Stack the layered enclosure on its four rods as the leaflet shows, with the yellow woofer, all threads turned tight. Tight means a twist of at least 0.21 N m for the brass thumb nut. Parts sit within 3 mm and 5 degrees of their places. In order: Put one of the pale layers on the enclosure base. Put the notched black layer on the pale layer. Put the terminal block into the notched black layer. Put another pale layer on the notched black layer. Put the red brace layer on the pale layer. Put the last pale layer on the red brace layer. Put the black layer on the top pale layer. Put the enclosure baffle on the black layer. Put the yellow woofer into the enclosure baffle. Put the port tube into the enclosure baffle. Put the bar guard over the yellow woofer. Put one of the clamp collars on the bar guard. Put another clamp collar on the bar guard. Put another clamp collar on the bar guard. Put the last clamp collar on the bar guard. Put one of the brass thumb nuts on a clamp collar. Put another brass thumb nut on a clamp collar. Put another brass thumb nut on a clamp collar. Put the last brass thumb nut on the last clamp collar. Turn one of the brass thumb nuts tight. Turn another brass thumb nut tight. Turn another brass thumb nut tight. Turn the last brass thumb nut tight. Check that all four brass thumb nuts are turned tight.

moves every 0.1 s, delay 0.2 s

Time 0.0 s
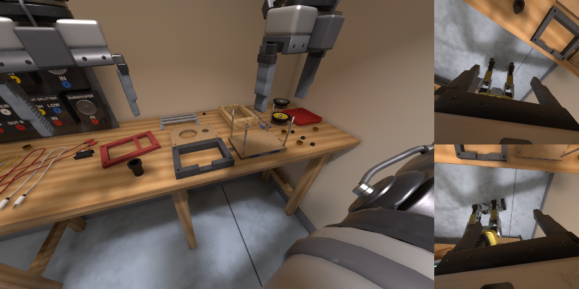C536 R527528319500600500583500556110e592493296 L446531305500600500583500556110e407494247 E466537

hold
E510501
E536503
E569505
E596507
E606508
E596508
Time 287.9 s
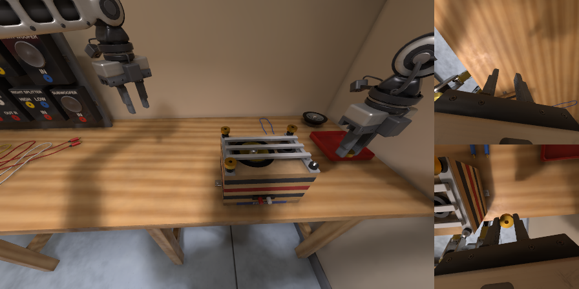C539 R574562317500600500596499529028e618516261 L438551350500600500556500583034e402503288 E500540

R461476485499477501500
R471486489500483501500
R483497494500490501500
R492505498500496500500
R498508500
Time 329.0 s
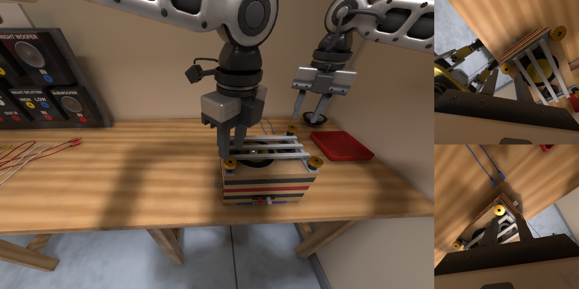C539 R555553341500600500597500476036e598511286 L503555308499600500570500571035e436486289 E500540

R498504504501480500500
R499504501
R499503500500498500500
R500501500
hold
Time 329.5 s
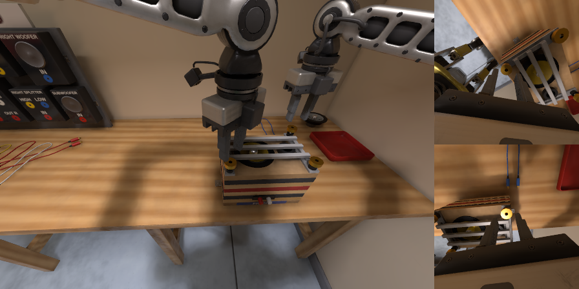C539 R553556343500600500598500518036e597513288 L503556308499600500570500571035e436486289 E500540

hold
R500503500 L500503499
R500507500 L500508499
R500514500 L500514500
R500518500 L500517500
R500517500 L500516500
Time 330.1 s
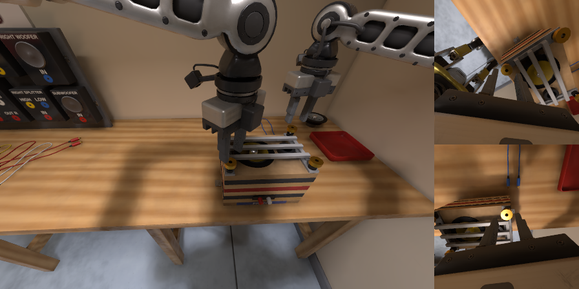C539 R553558343500600500598500519036e598515288 L504558308500600500570500571035e436487290 E500540

R501512500 L500513500
R500507499 L500507499
hold
R500500500
R500499500500500500464 L500500501500500499464
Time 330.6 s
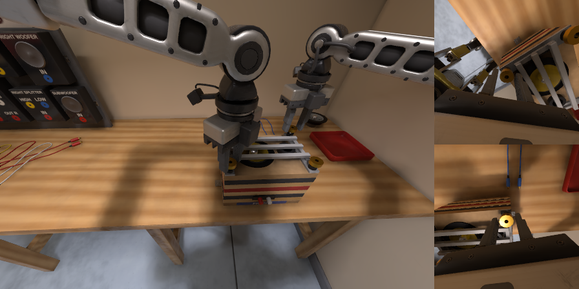C539 R553565343500600500598500519036e598517288 L504565308499600500570500571035e436489292 E500540

hold
L500500500
hold
hold
hold
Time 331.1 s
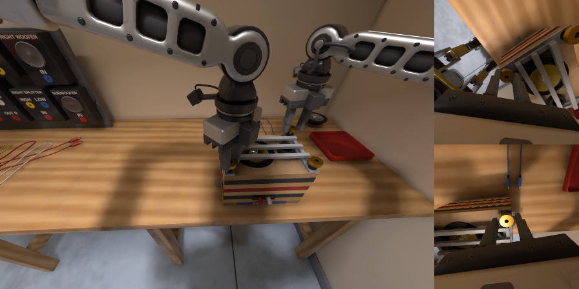C539 R553564343500600500598500519036e598517288 L504565308500600500570500571026e436489292 E500540

hold
hold
R500500500500504500500e500497499 L500500500500503500500
R500500501500522500500e499495499 L500500500500521500500
R500500501500541500500 L500500500500541500500
R500500501500550500500 L500500500500550500500e496513508
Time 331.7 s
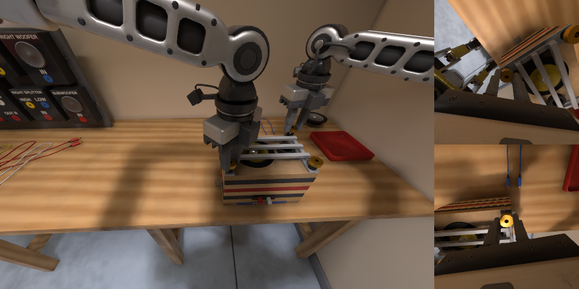C539 R553564343500600500599500512026e598516288 L504565308500600500574500567026e436490292 E500540

R500500501500552500500 L500500500500551500500
R500500500500552500500 L500500500500551500500
R501500500500552500500e500494498 L500500500500552500500e497513507
R501500500500553500500 L500500500500552500500
R501500500500553500500 L500500500500551500500
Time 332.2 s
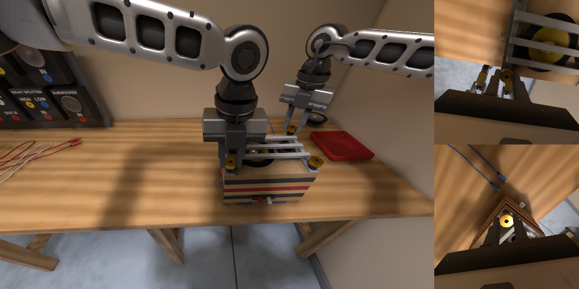C539 R553564343500600500568500427026e598514287 L504564308500600500598500480026e433498297 E500540

R501500500500552500500 L500500500500551500500e499511506
R501500500500552500500 L500500500500552500500
R501500500500552500500 L500500500500552500500
R501500500500552500500e499493498 L500499500500551500500e500510504
R501500499500552500500 L500499500500551500500
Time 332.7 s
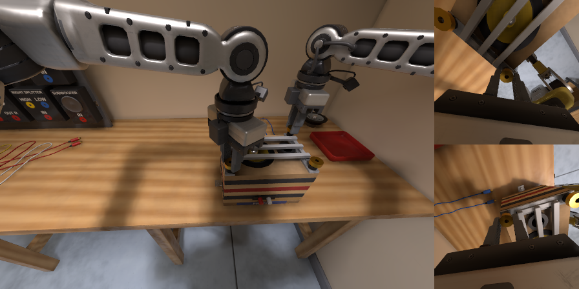C539 R553565343500600500477500403026e598512287 L504565308500600500538500408026e432505300 E500540

R501500499500553500500 L501499500500552500500
R501500499500553500500 L501499500500552500500e500509503
R501500499500552500500 L500499500500551500500
R500500499500552500500 L500499500500551500500
R500500499500552500500e497492498 L500499500500552500500e500508503
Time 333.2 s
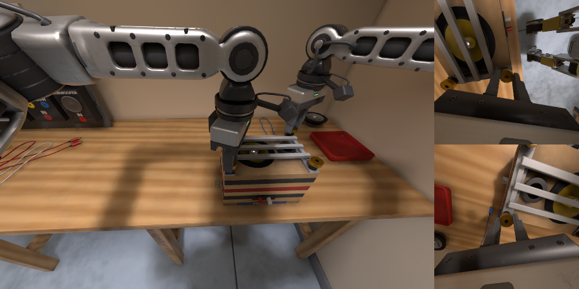C539 R553564344500600500406500466026e597509286 L504565308500600500445500416026e432511302 E500540

R500500499499552500500 L500499499500552500500
R500500499499552500500 L500499499500552500500
R500500499500552500500 L500499499500552500500e501507502
R500499499500552500500 L500499499500551500500
R500499499500552500500 L500499499500551500500
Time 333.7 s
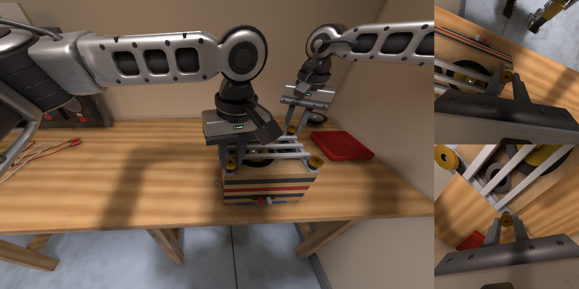C539 R553564343500600500420500559026e596505285 L503565308500600500400500498026e432516304 E500540

R500499499500552500500e496491498 L500499499500552500500e501506502
R499499499500552500500 L500499499500552500500
R499499499500552500500 L500499499500548500500
R499499500500552500500 L500499500500530500500
R499499500500549500500 L500499500500511500500
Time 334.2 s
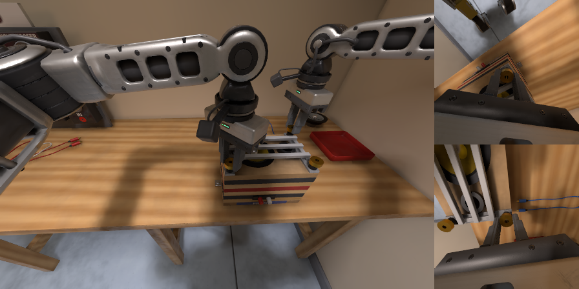C539 R553564343500600500495500600026e594502284 L504565308500600500435500576026e432519304 E500540

R499499500500530500500
R500499500500511500500
hold
hold
hold
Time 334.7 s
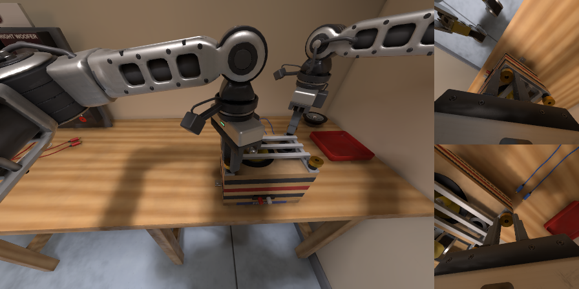C539 R553564343500600500558500581026e593500284 L504565308500600500457500590026e432521305 E500540

hold
L500498500
R499498500
hold
hold
R499498500500500500510 L500498500500500500510
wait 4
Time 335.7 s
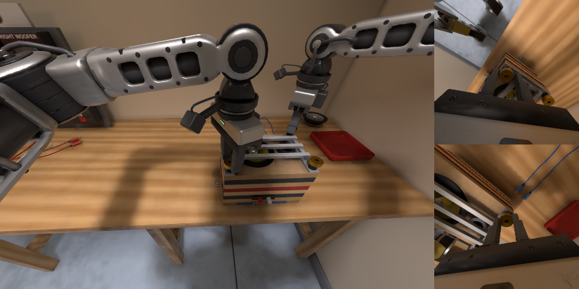C539 R553564343501600500558500581026e593500284 L504564308500600500457500590036e432520305 E500540

R501500500
R501501500500487500500e500499500 L500500500500488500500e499496499
R501501500500466500500 L500500499500466500500
R500500500500451500500 L500500500500451500500
R500501500500447500500 L500500500500446500500e499491498
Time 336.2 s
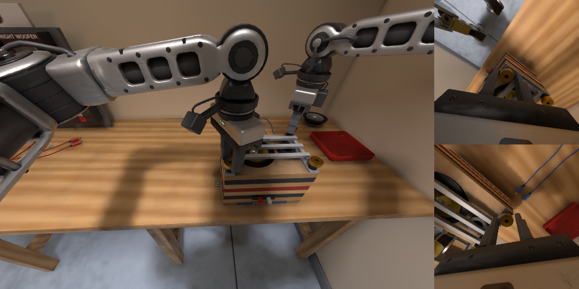C539 R553564343500600500545500589036e593500284 L504564308500600500445500583036e432519305 E500540

R500500500500446500500 L500500500500445500500
R500500499500445500500 L500500500500446500500
R500500500500446500500 L500500500500446500500e499490497
R500500500500446500500 L500500500500446500500
R500500500500446500500e501504501 L500499500500446500500
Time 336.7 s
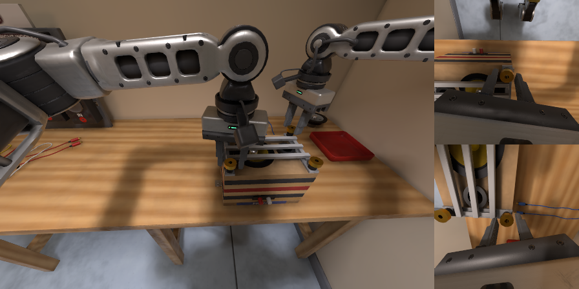C539 R553564343500600500449500586036e596505285 L504565308500600500400500498036e432515304 E500540

R500500500500446500500 L500499500500446500500
R500500500500446500500 L500500500500445500500e500490497
R501500500500446500500 L500500500500445500500
R500500500500445500500 L500500500500446500500e500486495
R500500500500445500500 L500500500500446500500
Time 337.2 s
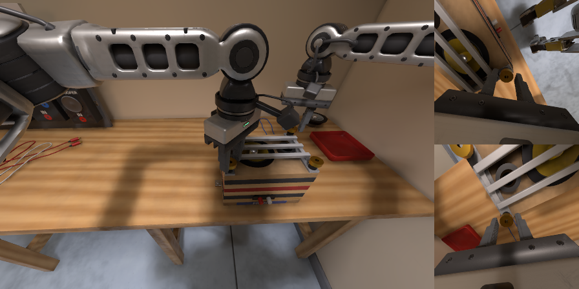C539 R553564343500600500400500501036e597508286 L504564308500600500451500413036e432509302 E500540

R500500500500446500500 L500500500500446500500
R500500500500446500500e501503500 L500500500500446500500e501489496
R500500500500446500500 L500500500500446500500
R500500500500446500500 L500500500500446500500e502486494
R500500500500446500500 L500500500500446500500
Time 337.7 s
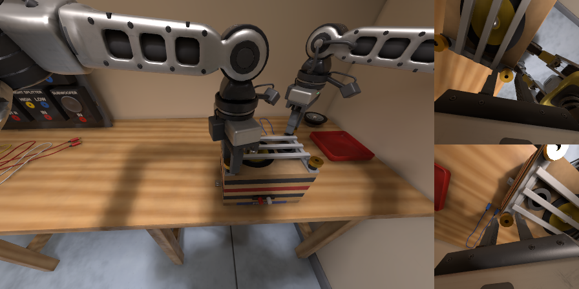C539 R553564343500600500447500415036e597511286 L504564308500600500549500413036e432503299 E500540

R500500500500446500500 L500500500500446500500
R500500500500446500500 L500500500500446500500e503486492
R500500500500445500500e501503500 L500500500500446500500
R500500500500445500500 L500499500500446500500
R500500500500446500500 L500499500500446500500
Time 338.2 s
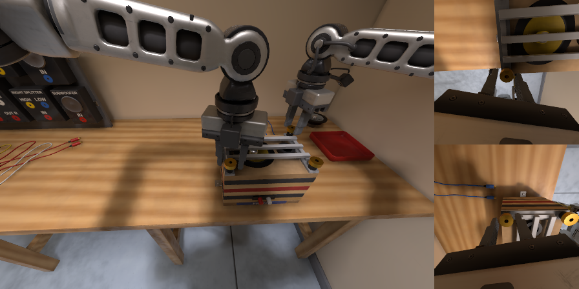C539 R553564343500600500545500411036e598514287 L504564308500600500600500496036e434495295 E500540

R500500500500446500500 L500500500500446500500e506484489
R500500500500446500500 L500500500500446500500
R500500500500453500500e499502502 L500500500500453500500
R500500500500466500500 L500500500500466500500
R499500500500480500500 L500500500501480500500
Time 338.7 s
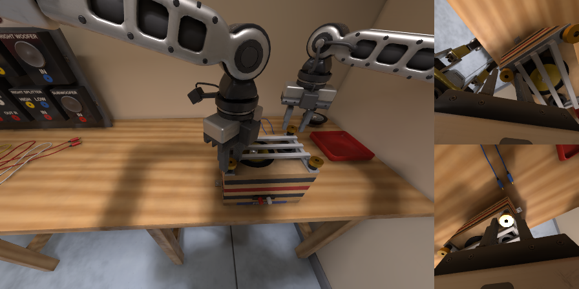C539 R553564343500600500600500491036e598516288 L504564308500600500557500582036e437487290 E500540

R500500500500492500500 L500500499500492500500
hold
hold
R500500500500500500464 L500500501500500500464
hold
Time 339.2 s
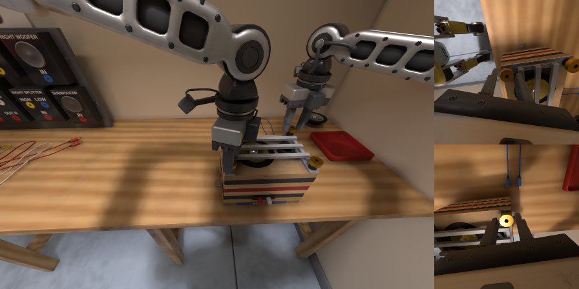C539 R553564343500600500599500517036e599517287 L504564308500600500534500594036e438486289 E500540

hold
hold
hold
hold
hold
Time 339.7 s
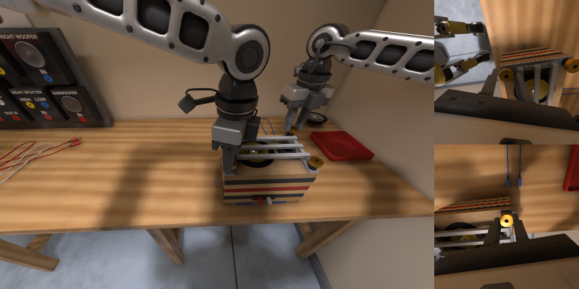C539 R553564343500600500599500517026e599517288 L504564308500600500533501594026e438486289 E500540

hold
R500500500500512500500 L500500500501513500500
R500500500500533500500 L500500500500534500500e495508506
R500500500500548500500 L500500500500549500500
R500500500500552500500e499492498 L500500500500554500500
R500500500499552500500 L500500500500554500500
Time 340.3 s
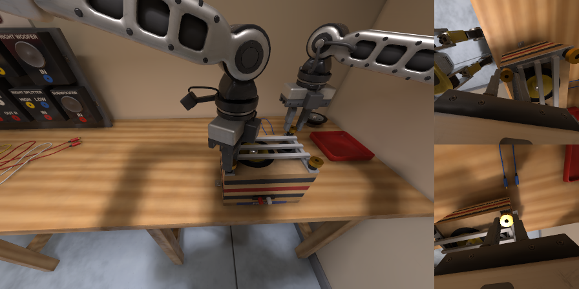C539 R553564343500600500600500494026e599516287 L504564308500600500555500584026e437488291 E500540

R500500500500553500500 L500500500500554500500e495514509
R500500500500553500500 L500500500499554500500
R500500500500553500500 L500500500499554500500e496514508
R500500500500553500500 L500500500500554500500
R500500500500552500500 L500500500500554500500
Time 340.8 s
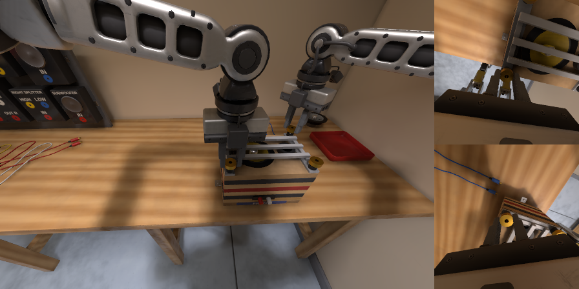C539 R553564343500600500541500409026e598513287 L504564308500600500599500487026e433498297 E500540

R500500500500552500500 L500500500500554500500e498513506
R500500500500553500500 L500500500500554500500
R500500500500553500500e499493498 L500500500500554500500e499511504
R500500500500553500500 L500500500500555500500
R500500500500552500500 L500500500500555500500
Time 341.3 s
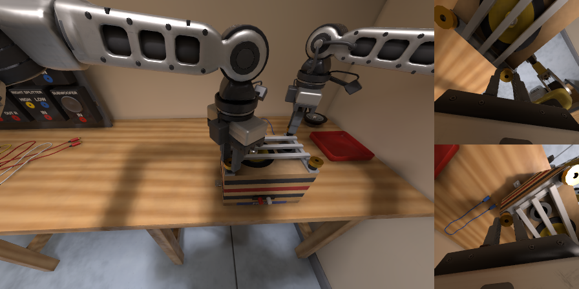C539 R553564343500600500454500411026e597512287 L504564308500600500550500413026e432504300 E500540

R500500500500552500500 L500499500500554500500e500510504
R500500500500553500500 L500499500500554500500
R500500500500553500500 L500499500500554500500
R500500500500553500500e498492498 L500499500500554500500e501508502
R500500500500553500500 L500499500500554500500
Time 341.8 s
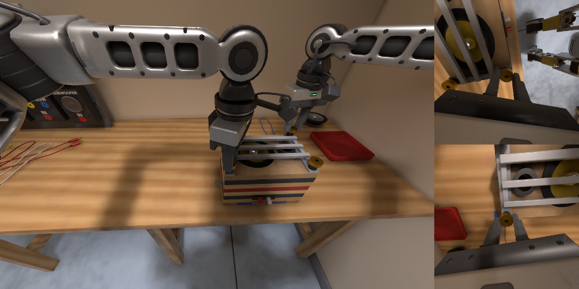C539 R553564343500600500400500500026e597508286 L504564308500600500443500418026e431512303 E500540

R500500500500552500500 L500499500500555500500
R500500500500552500500 L500499500500555500500e501507502
R500499500500553500500 L500499500500554500500
R500499500500553500500e497492498 L500499500500554500500
R500499500500552500500 L500499500500554500500
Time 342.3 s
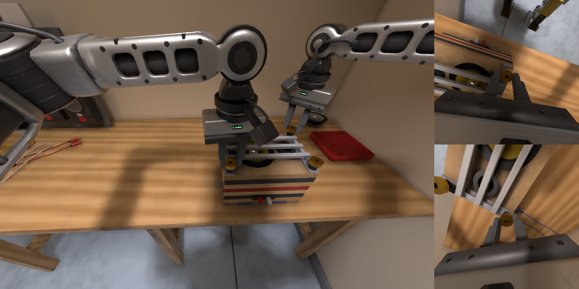C539 R553564343500600500445500583026e595505285 L504564308500600500400500507026e432516304 E500540

R500499500500552500500 L500499500500554500500
R500499500500553500500 L500499500500554500500e502504501
R500499500500553500500e495489497 L500499500500555500500
R500499500500541500500 L500499500500542500500
R500499500500520500500 L500499500500520500500
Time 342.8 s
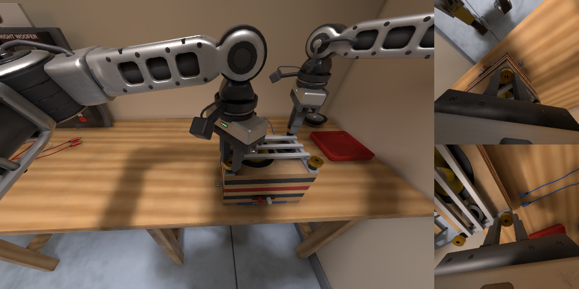C539 R553564343500600500540500592026e593500284 L504564308500600500453500588026e432520305 E500540

hold
L500499500500501500500
hold
hold
R500499500500500500510 L500499500500500500510
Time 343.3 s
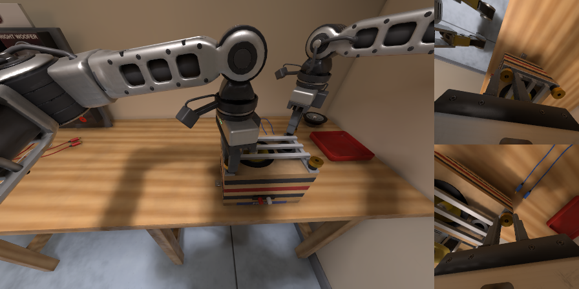C539 R553564343500600500563500577026e593499284 L504565308500600500480500598026e432521305 E500540

hold
hold
hold
R500501500500487500500 L500500500500487500500
R500500500500466500500 L500500499500466500500
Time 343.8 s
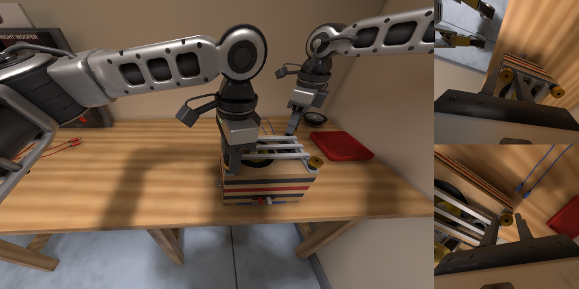C539 R553564343500600500563500577036e593499284 L504564308500600500480500598036e432521305 E500540

R500500500500451500500 L500500500500451500500
R500500500500446500500 L500500500500446500500e499491498
R500501500500446500500 L500500500500446500500
R500500499500446500500 L500500500500446500500
R500500500500446500500e503505501 L500500500500446500500e500491498
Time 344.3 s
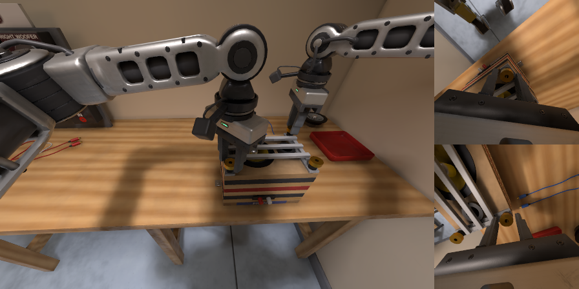C539 R553564343500600500494500600036e595503285 L504564308500600500419500559036e432518304 E500540

R500500500500446500500 L500500500500446500500
R500500500501446500500 L500500500500446500500
R500500500500446500500 L500500500500445500500e500490497
R500500500500445500500 L500500500500445500500
R500500500500445500500e501504501 L500499500500446500500e500489496
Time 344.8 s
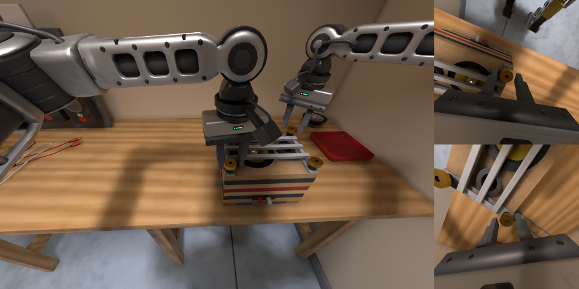C539 R553564343500600500412500547036e596507286 L504565308500600500408500462036e432513303 E500540

R500500500500446500500 L500500500499446500500
R500500500500446500500 L500500500500446500500e501489496
R500500500500446500500 L500500500500446500500
R500500500501446500500 L500500500500446500500e501486495
R500500500500446500500 L500500500500446500500
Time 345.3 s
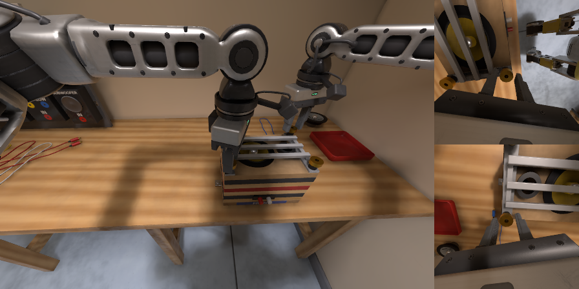C539 R553564343500600500414500449036e597510286 L504564308500600500485500401036e432507301 E500540

R500500500500446500500 L500500500500446500500
R500500500500446500500e501503500 L500500500500446500500
R500500500500446500500 L500499500500445500500e502486494
R500500500500445500500 L500499500500445500500
R500500500500445500500 L500500500500446500500e503486493
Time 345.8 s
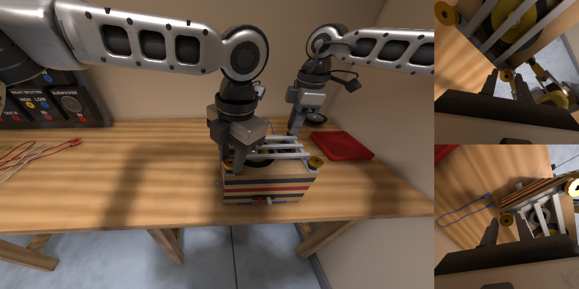C539 R553564343500600500499500400036e598512287 L504564308500600500577500436036e433500298 E500540

R500501500500446500500 L500501500500446500500
R500500500500446500500 L500500500500446500500e504485491
R500500500500446500500 L500500500500446500500
R500500500500446500500e500502501 L500499500500446500500
R500500500500453500500 L500500500500453500500
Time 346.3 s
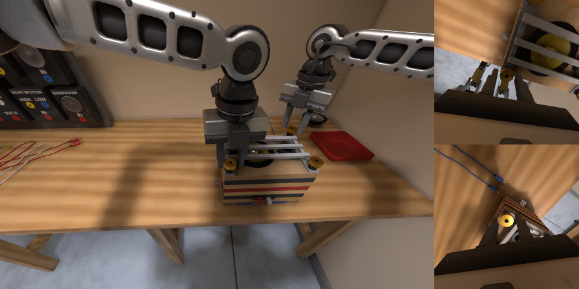C539 R553564343500600500585500448036e598516287 L504564308499600500594501533036e435493294 E500540

R500500500500466500500 L500500500500466500500
R500500500500480500500 L500500500500480500500
R500500500500492500500
hold
hold
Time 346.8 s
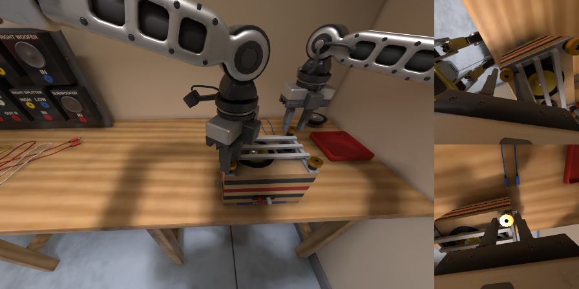C539 R553564343500600500600500510036e599517288 L504564308500600500555501583036e437489292 E500540

R500500500500500500464 L500500500500500500464
Le501497497
L500500500
hold
R500500500500512500500 L500500500500512500500
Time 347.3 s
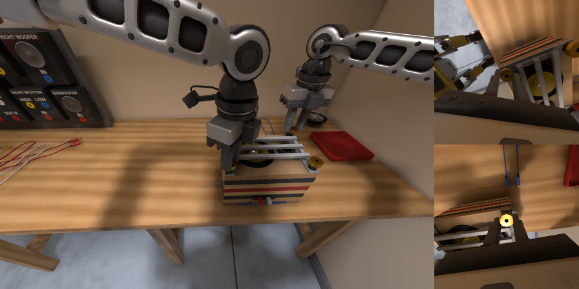C539 R553564343500600500599500510026e599516288 L504564308500600500555501583026e437488291 E500540

R500500500500533500500 L500500500500533500500
R500500500500547500500e499494499 L500500500500547500500
R500500500500551500500 L500500500500551499500
R500500500500552500500 L500500500500552499500e495513508
R500500500500552500500 L500500500500552500500
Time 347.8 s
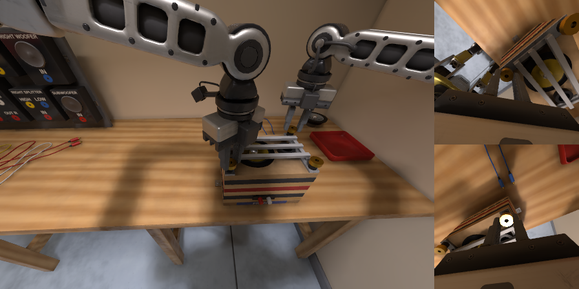C539 R553564343500600500591500460026e598515287 L504564308499600500589501545026e434494295 E500540

R500500500500552500500 L500500500500552500500
R500500500500552500500 L500500500500552500500e497512506
R501500500500552500500e499493498 L500500500500552500500
R501500500500552500500 L500500500500552500500
R501500500500553500500 L500500500500552500500
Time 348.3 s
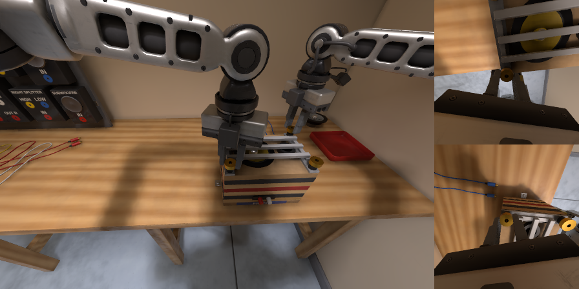C539 R553564343500600500517500402026e598512287 L504564308500600500587500451026e433501298 E500540

R500500500500553500500 L500500500500551500500e498511505
R500499500500552500500 L500500500500551500500
R500499500500552500500 L500500500499552500500
R500499499500552501500e499493498 L500500500499552500500e500510504
R500499499500552501500 L500500500500552500500
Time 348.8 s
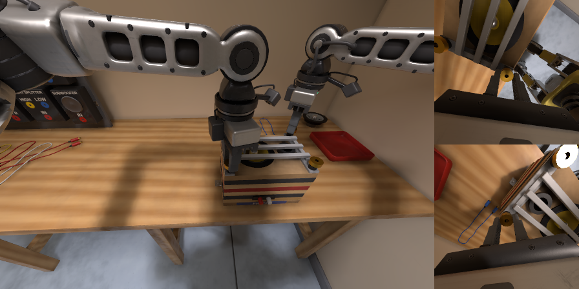C539 R553564343501600500427500431026e597511286 L504564308500600500508500400026e432508301 E500540

R500499499500552500500 L500500500500552500500
R500499499499552500500 L500500500500552500500e501510503
R500499499499552500500 L500500500500552500500
R500499499500552500500 L500499500500552500500
R500499499500552500500e497491498 L500499500500552500500e501507502
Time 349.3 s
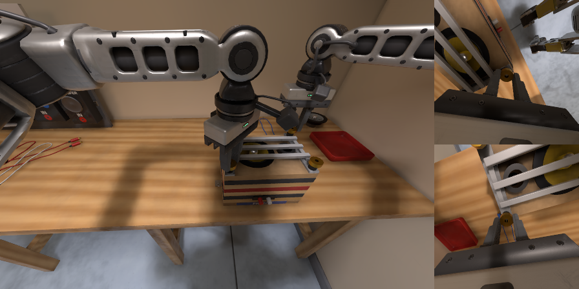C539 R553564343500600500403500522026e596507286 L504564308500600500421500438026e432513303 E500540

R500499499500552500500 L500499500500552500500
R500499499500552500500 L500499500500552500500
R500499500500552500500 L500499500500552500500e500505501
R500499500500552500500 L500499500500552500500
R500499500500552501500e496491498 L500499500500552500500
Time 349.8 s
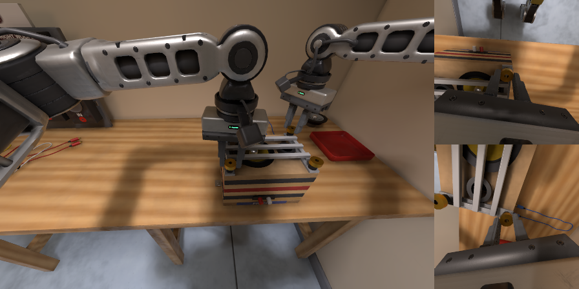C539 R553564343500600500465500594026e595504285 L504564308500600500405500531026e432518304 E500540

R500499500500552501500 L500499500500552500500
R500499500500552500500 L500499500500552500500
R500499500500540500500 L500499500500540500500e502504501
R500499500500520500500 L500499500500520500500
hold
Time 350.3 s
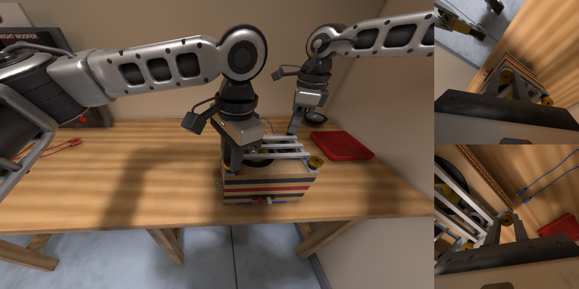C539 R553564343500600500556500583026e593500284 L504564308500600500471500596026e432522305 E500540

hold
R500499500500499500510 L500499500500500500510
hold
R500499500500500500500
hold
